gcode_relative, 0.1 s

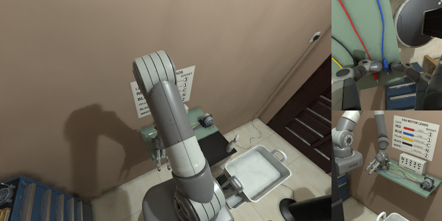R 414 8 6, -2 7 -100, -98 21 4, 19, tips 0 -23 158, 30 125 157, 0 20 160, -30 125 157. Base. Camera 14 129 857, 64 -24 -73, -35 -94 0

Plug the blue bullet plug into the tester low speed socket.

G91 G1 X0.0 Y0.0 Z0.0 A0.0 B0.0 C0.0 S11.7
M100 (thumb) 0.0 1.3 -0.1
M100 (middle) 0.0 -2.5 0.0
